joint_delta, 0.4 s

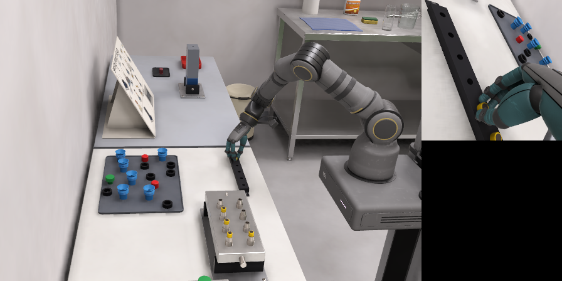R joints 13 51 -44 103 -94 -66 48, 413 -244 29, 0 0 -100, 87 49 0, 7, tips 13 29 105, 21 48 106, 6 48 106. Torso joints 547. Base. Camera 720 1181 812, -14 -88 -45, -99 13 5

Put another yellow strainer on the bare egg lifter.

R497492495503494498505493t501516494i498493497m499492496 B500500500
